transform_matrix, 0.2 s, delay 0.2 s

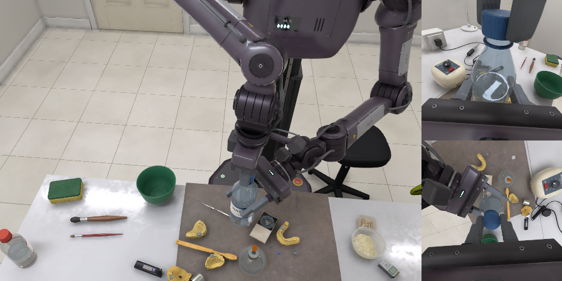R 484 -111 295, 0 0 -100, 96 -27 0, 30. L 494 -125 190, 55 -76 -34, -81 -59 1, 57. Camera 939 -147 913, -66 -6 -75, -10 100 0
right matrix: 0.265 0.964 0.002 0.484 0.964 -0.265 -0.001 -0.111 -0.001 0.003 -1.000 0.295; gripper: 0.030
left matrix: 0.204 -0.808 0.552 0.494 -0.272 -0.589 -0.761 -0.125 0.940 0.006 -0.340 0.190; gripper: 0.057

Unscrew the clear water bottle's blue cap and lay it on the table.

right matrix: -0.555 0.832 0.004 0.483 0.832 0.555 -0.005 -0.111 -0.006 0.000 -1.000 0.299; gripper: 0.023
left matrix: 0.201 -0.809 0.553 0.494 -0.275 -0.588 -0.761 -0.125 0.940 0.001 -0.341 0.189; gripper: 0.052
